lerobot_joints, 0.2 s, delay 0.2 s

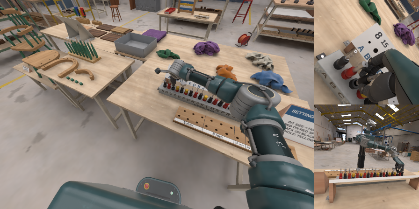R joints 81 13 -93 66 48 -62 60, 709 28 105, 4 -8 -100, 100 8 4, 11, tips 15 34 124, 25 59 125, 6 60 125, -10 43 56, -22 42 51. Torso joints 740. Base. Camera 128 14 614, 59 13 -79, 22 -98 0
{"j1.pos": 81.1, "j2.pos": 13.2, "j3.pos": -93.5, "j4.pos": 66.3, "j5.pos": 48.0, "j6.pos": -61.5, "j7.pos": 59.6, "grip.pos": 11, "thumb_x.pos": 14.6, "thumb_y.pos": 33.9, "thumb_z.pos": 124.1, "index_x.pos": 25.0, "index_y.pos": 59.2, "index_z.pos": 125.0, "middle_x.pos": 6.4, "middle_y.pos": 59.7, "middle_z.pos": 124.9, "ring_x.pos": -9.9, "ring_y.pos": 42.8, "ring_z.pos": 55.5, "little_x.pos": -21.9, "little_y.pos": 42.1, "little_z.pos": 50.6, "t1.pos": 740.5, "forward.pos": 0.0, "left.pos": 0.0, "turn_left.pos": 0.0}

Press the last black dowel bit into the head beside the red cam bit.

{"j1.pos": 80.1, "j2.pos": 13.0, "j3.pos": -93.7, "j4.pos": 65.7, "j5.pos": 47.1, "j6.pos": -60.8, "j7.pos": 59.9, "grip.pos": 0, "thumb_x.pos": 16.8, "thumb_y.pos": 58.8, "thumb_z.pos": 114.1, "index_x.pos": 21.9, "index_y.pos": 46.2, "index_z.pos": 120.1, "middle_x.pos": 5.7, "middle_y.pos": 47.8, "middle_z.pos": 119.0, "ring_x.pos": -10.0, "ring_y.pos": 43.1, "ring_z.pos": 55.2, "little_x.pos": -21.5, "little_y.pos": 42.1, "little_z.pos": 50.7, "t1.pos": 740.5, "forward.pos": -0.1, "left.pos": 0.0, "turn_left.pos": 0.0}
